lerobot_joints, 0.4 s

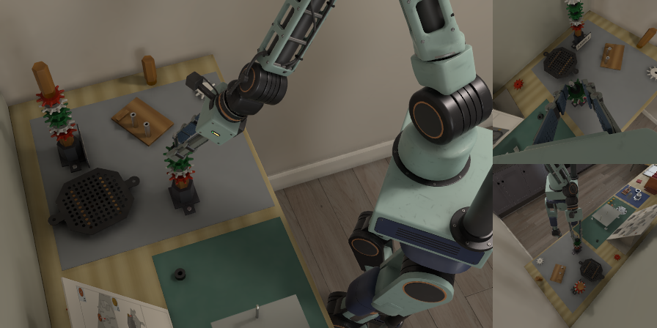R joints 34 31 58 135 -117 29 -69, 513 129 1004, 59 11 -80, 18 -98 0, 36. Torso joints 422. Base. Camera 89 828 2111, 21 -52 -83, -93 -37 0
{"j1.pos": 33.8, "j2.pos": 31.2, "j3.pos": 57.9, "j4.pos": 135.3, "j5.pos": -116.7, "j6.pos": 29.5, "j7.pos": -69.0, "grip.pos": 26, "t1.pos": 422.2, "forward.pos": 0.0, "left.pos": 0.0, "turn_left.pos": 0.0}

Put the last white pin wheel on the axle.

{"j1.pos": 47.3, "j2.pos": 22.4, "j3.pos": 63.2, "j4.pos": 142.5, "j5.pos": -122.5, "j6.pos": 21.3, "j7.pos": -64.8, "grip.pos": 32, "t1.pos": 422.1, "forward.pos": -0.1, "left.pos": 0.0, "turn_left.pos": 0.0}
